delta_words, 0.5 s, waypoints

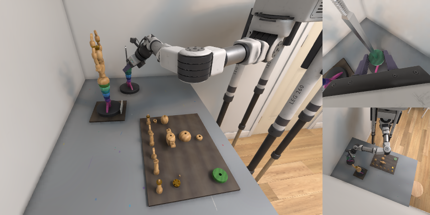R -177 356 833, -63 70 32, 45 -1 89, 42. Base. Camera 495, 2 60 80, 100 -3 0

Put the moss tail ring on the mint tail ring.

R right 1 up 1 open 18 B500500500
